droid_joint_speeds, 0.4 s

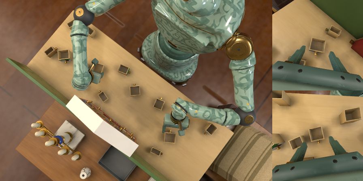R joints 87 30 -81 73 139 -138 -103, 529 -226 79, -34 -12 -93, -32 95 0, 70. L joints 66 51 -68 120 74 -120 131, 528 277 82, 49 28 -82, 50 -87 0, 76. Torso joints 254. Base. Camera 569 84 1335, -8 -6 -100, -62 79 0

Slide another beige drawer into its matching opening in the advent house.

[-0.10, -0.01, 0.05, -0.01, -0.12, 0.04, -0.08, 0.36, -0.07, -0.01, -0.02, -0.06, -0.14, 0.11, -0.07, 0.31, 0.000, 0.000, 0.000, 0.000]
